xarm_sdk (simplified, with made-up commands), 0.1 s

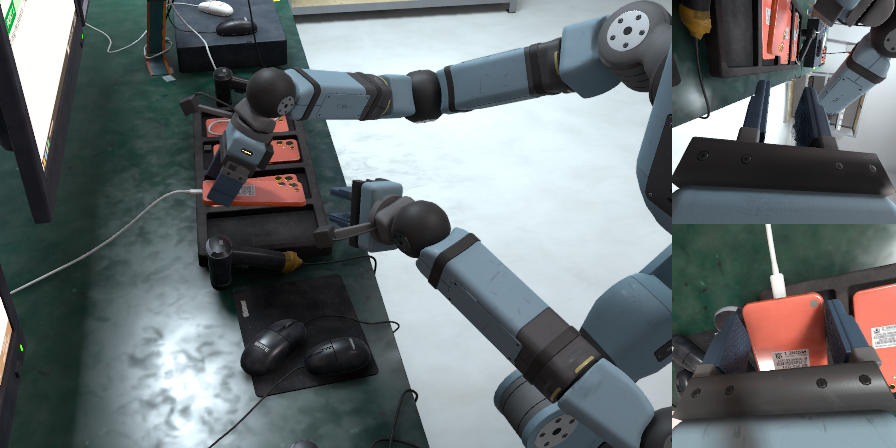R 685 -500 124, 53 -4 -85, -31 -94 -15, 75. L 554 -322 158, 16 -93 -33, -23 -36 90, 28. Camera 1002 505 858, -37 -70 -62, -89 46 1
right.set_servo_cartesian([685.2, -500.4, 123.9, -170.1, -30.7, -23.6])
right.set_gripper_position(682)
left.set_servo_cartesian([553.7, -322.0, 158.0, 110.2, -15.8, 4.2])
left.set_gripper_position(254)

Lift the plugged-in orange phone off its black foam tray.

right.set_servo_cartesian([659.6, -471.9, 142.7, -161.6, -29.9, -26.9])
right.set_gripper_position(592)
left.set_servo_cartesian([556.2, -334.8, 154.1, 110.6, -15.5, 4.1])
